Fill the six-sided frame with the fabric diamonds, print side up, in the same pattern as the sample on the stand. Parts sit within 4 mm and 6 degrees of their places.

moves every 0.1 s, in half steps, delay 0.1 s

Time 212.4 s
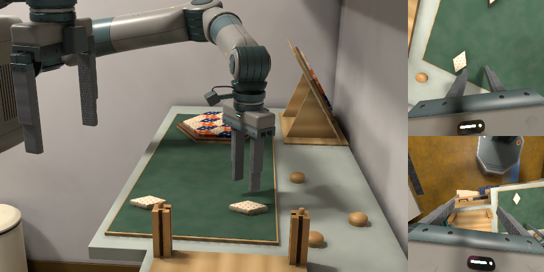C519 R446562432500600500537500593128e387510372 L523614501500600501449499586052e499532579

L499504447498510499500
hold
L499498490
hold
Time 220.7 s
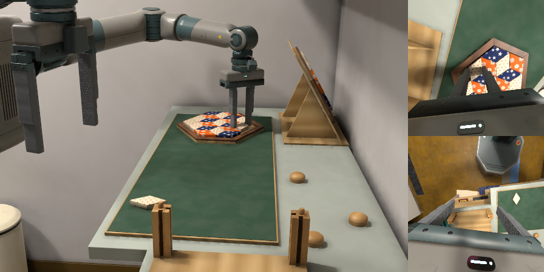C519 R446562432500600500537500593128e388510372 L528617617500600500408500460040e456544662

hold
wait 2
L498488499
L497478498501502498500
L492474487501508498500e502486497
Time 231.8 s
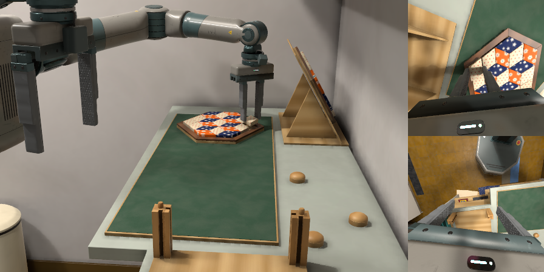C519 R446562432500600500537500593128e387510372 L536615626500600500408500460040e458542660

L490504501
L490504501
L493502500
L497504501
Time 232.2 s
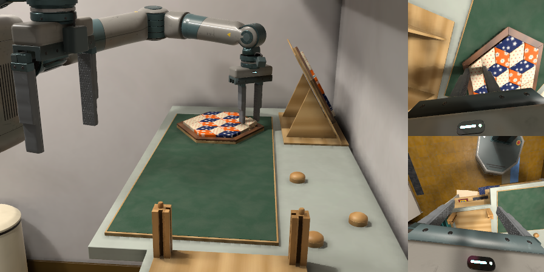C519 R446562432500600500537500593128e387510372 L535616627500600500408500460040e457542661

hold
hold
L497498498500500500512
hold
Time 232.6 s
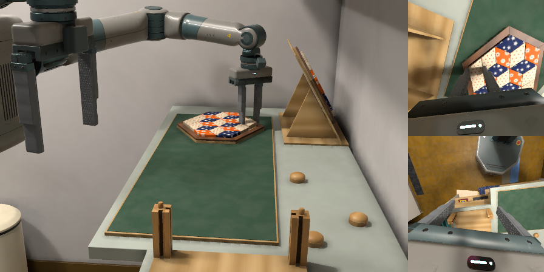C519 R446562432500600500537500593128e387510372 L535617627500600500408500460040e457543661

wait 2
L497496501
L497488501
L497478501500500500540
L496474499500508500540
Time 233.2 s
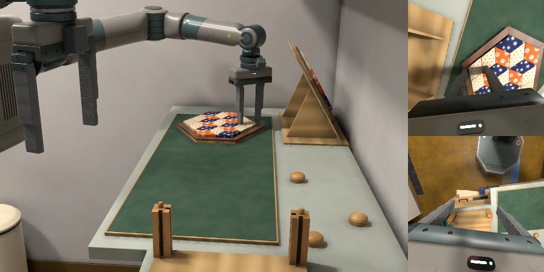C519 R446562432500600500537500593128e387510372 L535617627500600500408500460052e457543661

L490476501500516500540
L482474502500528500536
L475468505500536500500
L468460505500542500500
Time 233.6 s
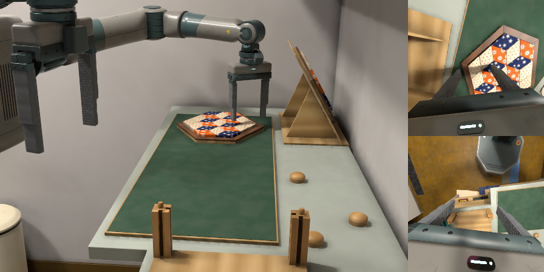C519 R446562432500600500537500593128e387510372 L534613627500600500406500467092e456542662

L463454505500544500500
L462452506500544500500
L462452506500544500500
L461452508500544500500
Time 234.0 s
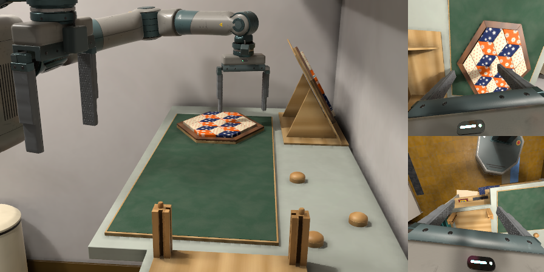C519 R446562432500600500537500593128e387510372 L529606628500600500400500492128e452543665

L461450508500544500500
L460450507502544501500
L460450507502544501500
L461450505502544501500
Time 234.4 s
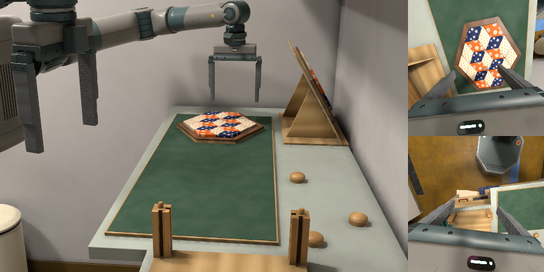C519 R446562432500600500537500593128e388510372 L523599629501600500402501518128e447544668

L462452506499544502500
L465456506499544502500
L468462505499542502500
L476470503500536500500
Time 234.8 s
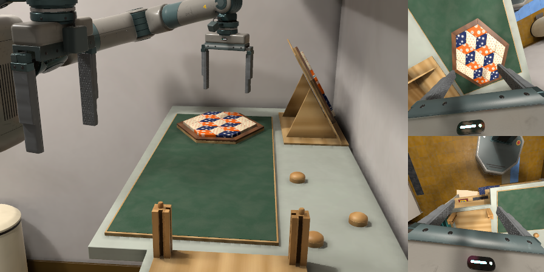C519 R446562432500600500537500593128e388510372 L517591630500600500409500543128e444545670

L483478503500528500500
L490486501502518501500
hold
hold
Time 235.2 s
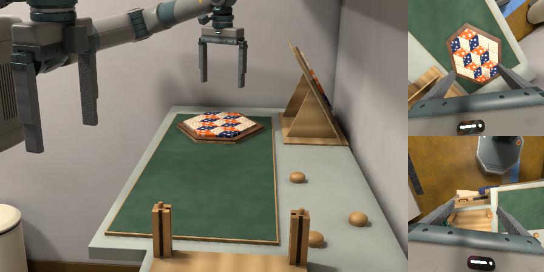C519 R446562432500600500537500593128e388510372 L514587631500600500419500559128e442545670

L496498499500500500500
hold
hold
L498498499
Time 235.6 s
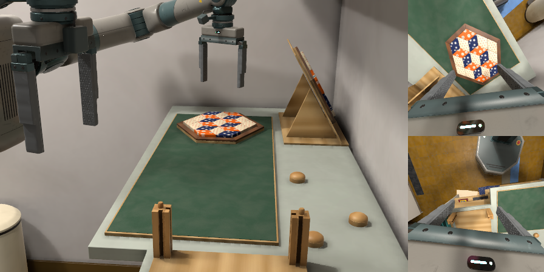C519 R446562432500600500537500593128e388510372 L513587631500600500420500560128e442545670

hold
hold
hold
hold
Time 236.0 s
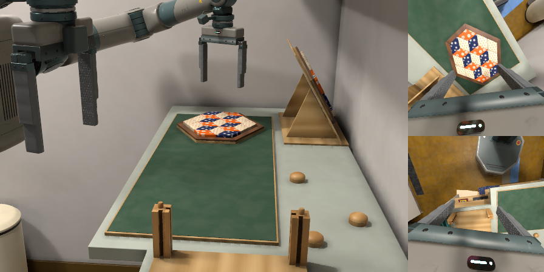C519 R446562432500600500537500593128e388510372 L513587631500600500420500559128e443545670

hold
hold
hold
hold
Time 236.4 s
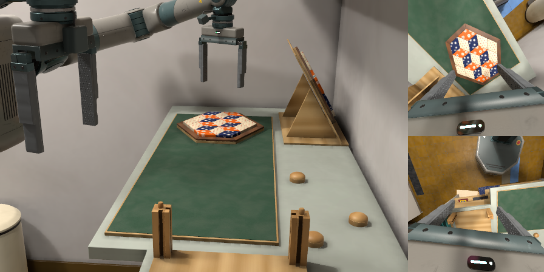C519 R446562432500600500537500593128e388510372 L513587631500600500420500559128e443545670

hold
hold
hold
hold
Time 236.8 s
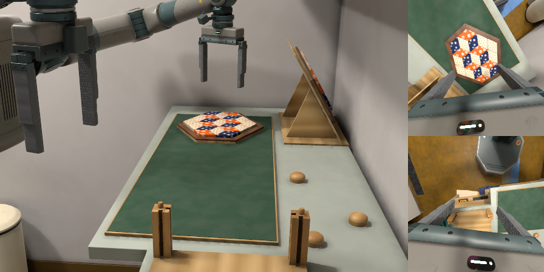C519 R446562432500600500537500593128e388510372 L513587631500600500420500559128e443545670

done
